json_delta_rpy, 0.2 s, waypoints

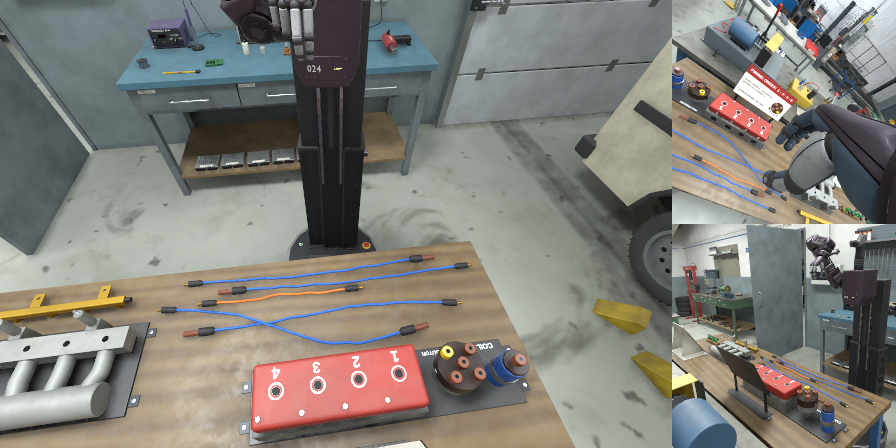R 394 -15 605, 0 0 -100, 100 0 0, 33, tips 13 16 104, 20 62 105, 5 62 105, -9 34 56, -18 33 50. Base. Camera 924 48 803, -63 -2 -77, -3 100 -1

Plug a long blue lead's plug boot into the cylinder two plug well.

{"arm": {"position": {"x": -0.5, "y": 0.6, "z": 0.4}, "rotation": {"roll": -0.1, "pitch": 0.0, "yaw": 0.0}, "thumb": {"thumb_x": 0.4, "thumb_y": 0.1, "thumb_z": 0.0}, "index": {"index_x": 0.0, "index_y": 0.2, "index_z": 0.0}, "middle": {"middle_x": -0.1, "middle_y": -0.5, "middle_z": 0.1}, "ring": {"ring_x": -0.1, "ring_y": 0.1, "ring_z": -0.2}, "little": {"little_x": 0.3, "little_y": 0.0, "little_z": -0.5}}, "base": {"forward": 53.7, "left": -10.3, "turn_left": 4.9}}
